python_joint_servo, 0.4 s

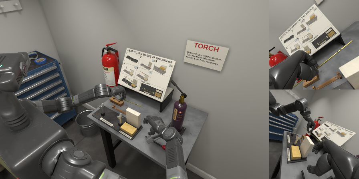R joints 48 74 -59 105 131 -36 -54, 444 -239 151, 13 45 -88, 55 71 44, 47, tips 15 16 125, 23 78 126, 6 78 126, -10 41 66, -21 39 59. L joints 51 14 -51 103 7 -90 52, 551 32 163, 28 -1 -96, -96 0 -28, 1, tips 15 -37 125, 24 -54 125, 7 -53 126, -10 -41 62, -22 -40 56. Torso joints 350. Base. Camera -57 -528 867, 64 48 -61, 58 -81 -2
right.servo_j([0.842, 1.287, -1.027, 1.827, 2.285, -0.635, -0.935])
right.gripper.move(0.047)
right.move_thumb(0.015, 0.016, 0.125)
right.move_index(0.023, 0.078, 0.126)
right.move_middle(0.006, 0.078, 0.126)
right.move_ring(-0.010, 0.041, 0.066)
right.move_little(-0.021, 0.039, 0.059)
left.servo_j([0.885, 0.249, -0.893, 1.799, 0.118, -1.565, 0.916])
left.gripper.move(0.001)
left.move_thumb(0.015, -0.037, 0.125)
left.move_index(0.024, -0.054, 0.125)
left.move_middle(0.007, -0.053, 0.126)
left.move_ring(-0.010, -0.041, 0.062)
left.move_little(-0.022, -0.040, 0.056)
torso.move(0.350)
base.move(0.000, 0.000, 0.000)

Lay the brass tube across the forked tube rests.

right.gripper.move(0.046)
left.servo_j([0.778, 0.311, -1.028, 2.132, -0.124, -1.704, 1.036])
left.gripper.move(0.000)
left.move_thumb(0.015, -0.042, 0.123)
left.move_index(0.024, -0.052, 0.125)
left.move_middle(0.006, -0.049, 0.124)
left.move_ring(-0.010, -0.040, 0.062)
left.move_little(-0.021, -0.040, 0.056)
